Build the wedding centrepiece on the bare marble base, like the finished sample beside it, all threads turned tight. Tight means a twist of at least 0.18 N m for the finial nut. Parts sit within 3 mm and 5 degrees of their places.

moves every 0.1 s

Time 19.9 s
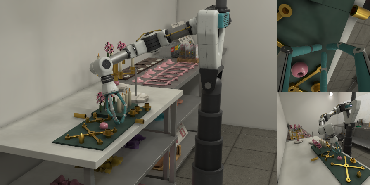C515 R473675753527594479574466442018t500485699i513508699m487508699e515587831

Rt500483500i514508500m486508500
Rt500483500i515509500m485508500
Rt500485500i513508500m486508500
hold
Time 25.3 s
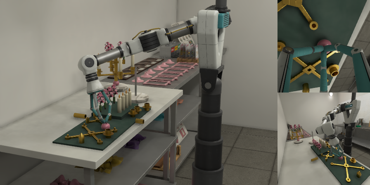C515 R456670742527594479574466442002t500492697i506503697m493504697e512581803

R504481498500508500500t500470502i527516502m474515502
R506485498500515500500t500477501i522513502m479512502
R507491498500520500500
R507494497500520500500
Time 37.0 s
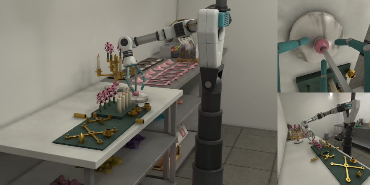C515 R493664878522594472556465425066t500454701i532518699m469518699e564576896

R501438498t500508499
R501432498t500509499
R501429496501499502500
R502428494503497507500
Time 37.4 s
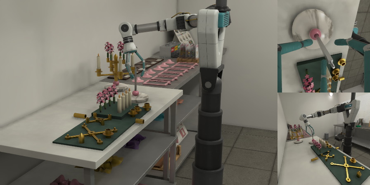C515 R493645878521594473557466425060t500463700i532518699m469518699e567567899

R504431487506495512500t500501500
R506437478509494516500
R507450465510493518500
R508467452511492518500
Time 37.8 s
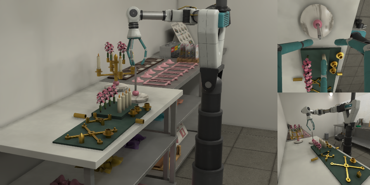C515 R493623871504599484567486427060t500464700i532518699m469518699e576558903

R508486442511492518500
R508503435511493517500
R508516432510493515500
R508524432509494514500
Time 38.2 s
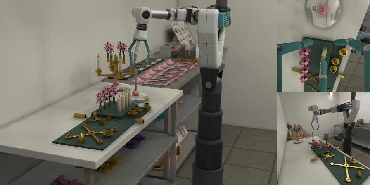C515 R495624854487599495573506432060t500464700i532518699m469518699e579557904

R507528432509494513500e479511493
R507529433509494512500e469511489
R508530433509494512500
R508531433509495512500
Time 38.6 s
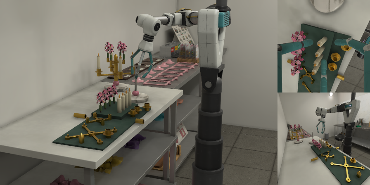C515 R496635830471596506575526439060t500464700i532518699m469518699e568561900

R508530433510495512500
R508530433510495512500
R507530433511495512500e436531451
R507531433511495512500e437534443
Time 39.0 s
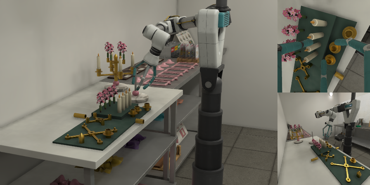C515 R498645809458589515574543448060t500464700i532518699m469518699e547571887

R507531433511495512500e436529431
R508532433511495512500e433515419
R507532434512495512500e433503404
R507533436514495513500e437496389
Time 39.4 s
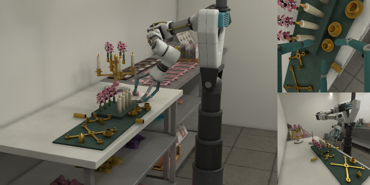C515 R499656788445580524569559459060t500464700i532518699m469518699e524578860

R507532440514495513500e450496386
R506531447511496511500e467499397
R505528458508497507500e484506424
R503525472504498504500
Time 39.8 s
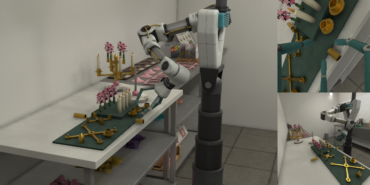C515 R500665772435570531563572470060t500464700i532518699m469518699e511578825

R502518485502499502500
R502510493
hold
hold
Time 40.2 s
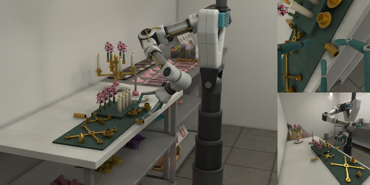C515 R501669769434568531562573471060t500464700i532518699m469518699e512581819

hold
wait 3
R500500500
hold
hold
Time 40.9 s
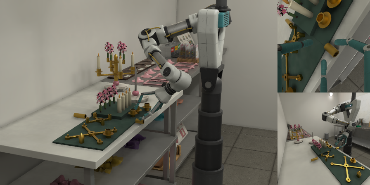C515 R501669770434569531562573471060t500464700i532518699m469518699e512581819

R501499499
R501499499
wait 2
R501502499500499500500t500506500i495497500m504497500
R501506499500498499500i491495500
R501509499t500506500i496497500m504498500
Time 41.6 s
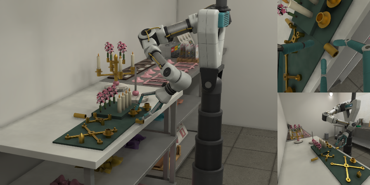C515 R501670770434569530563573471050t500469700i527516699m472516699e512581819

R501511499t500505500i496498500m504498500
R501512498i498499500m504498500
R501512498t500504499i495497499m504498499
R500512499t500508498i490494498m509495498
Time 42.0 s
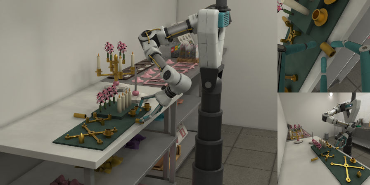C515 R501674769434569530563572472040t500474699i522513699m476514699e513583819

R500511499t500499500i501500500m501500500
R500508499i504502501m498501501
R501506499t500496501
hold
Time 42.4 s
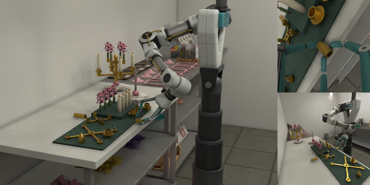C515 R501677769434569530563572472039t500474699i522513699m478513699e513585819

hold
hold
Rt500503500i498500500m502500500
R500500499t500505500i496499500m504499500
Rt500505500
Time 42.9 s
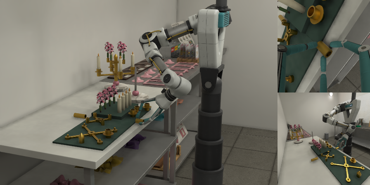C515 R501678769434569529563572472036t500476700i521511699m478511699e513586819

Rt500505500i496498500m504499500
Rt500505500i496498500m503498500
Rt500505500m503498500
Rt500501500i496498500m503498500
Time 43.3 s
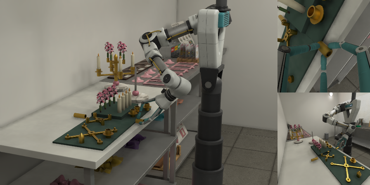C515 R501678769434569530563572472024t500482700i516509700m483509699e513586819

Rt500502500i498499500m502499500
Rt500506498i493496498m507497498
Rt500511496i488494495m512494495
Rt500511496i486493495m514493495
hold
Rt500507498
Ri486494495
Rm514494495
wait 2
